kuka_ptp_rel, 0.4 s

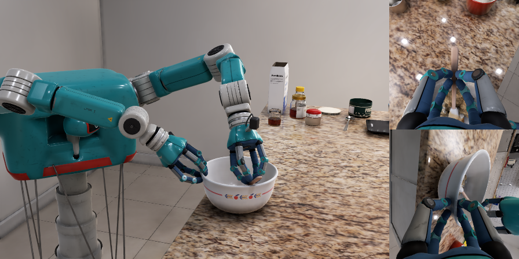R joints 116 9 -104 57 127 -22 44, 562 218 92, 36 69 -63, 83 7 55, 12, tips 0 -17 122, 10 0 123, 0 9 124, -18 0 123. L joints 109 58 -106 72 -77 45 -22, 690 284 115, 59 -13 -80, 39 -82 42, 12, tips 0 12 121, 12 0 122, 0 -13 122, -14 0 122. Torso joints 377. Camera 1475 -268 536, -85 43 -30, 45 89 0

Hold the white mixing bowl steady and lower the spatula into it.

R: GRIP(0.4)
L: GRIP(35.6)
L: SET_thumb({thumb_x 0.0, thumb_y 8.8, thumb_z 1.9})
L: SET_index({index_x 11.6, index_y 0.0, index_z 3.0})
L: SET_middle({middle_x 0.0, middle_y -11.7, middle_z 2.7})
L: SET_ring({ring_x -12.3, ring_y 0.0, ring_z 3.1})
